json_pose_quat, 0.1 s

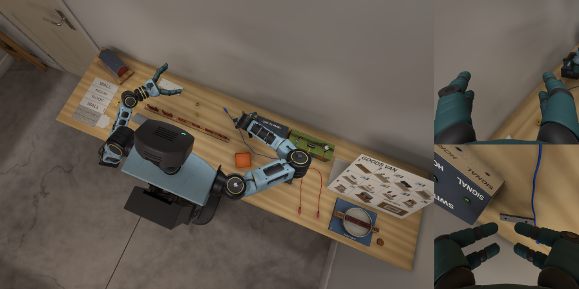R 480 -176 79, 41 4 -91, -59 77 -24, 21, tips 19 -19 109, 19 18 109, -19 18 109, -19 -18 109. L 447 224 303, 80 -59 -7, -58 -74 -35, 112, tips 19 66 131, 19 -66 131, -19 -66 131, -19 66 131. Base. Camera -10 -197 1294, 23 9 -97, 38 -92 1
{"right": {"position": [0.480, -0.176, 0.079], "rotation": [0.205, -0.335, 0.918, -0.055], "gripper": 0.021, "thumb": [0.019, -0.019, 0.109], "index": [0.019, 0.018, 0.109], "middle": [-0.019, 0.018, 0.109], "ring": [-0.019, -0.018, 0.109]}, "left": {"position": [0.447, 0.224, 0.303], "rotation": [0.094, 0.643, -0.350, 0.675], "gripper": 0.112, "thumb": [0.019, 0.066, 0.131], "index": [0.019, -0.066, 0.131], "middle": [-0.019, -0.066, 0.131], "ring": [-0.019, 0.066, 0.131]}, "base": [0.000, 0.000, 0.000]}

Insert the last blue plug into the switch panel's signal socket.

{"right": {"position": [0.497, -0.123, 0.080], "rotation": [0.146, -0.391, 0.908, -0.033], "middle": [-0.019, 0.019, 0.109], "ring": [-0.019, -0.019, 0.109]}, "left": {"rotation": [0.095, 0.643, -0.350, 0.675]}}
